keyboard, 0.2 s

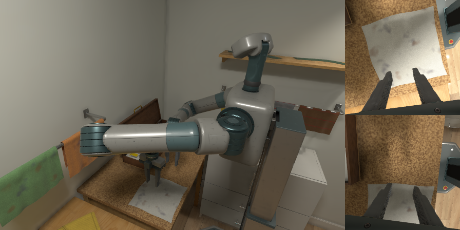R 31 782 946, 0 100 0, 87 0 -50, 50. L -71 783 782, 1 100 0, 86 -1 -50, 49. Base. Camera 910, 2 44 90, 100 -4 0

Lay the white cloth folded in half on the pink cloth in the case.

B 0 0 4.3
